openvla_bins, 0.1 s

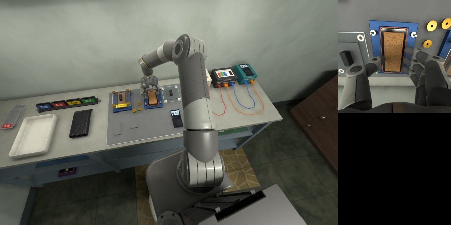R -136 -143 1064, -2 54 84, -99 12 -10, 47, tips 0 -38 176, 30 34 178, 0 33 178, -30 33 178. Camera 894, 0 -54 -84

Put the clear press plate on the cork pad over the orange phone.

128 126 125 128 128 128 76 128 128 128 128 128 128 128 128 128 128 128 128
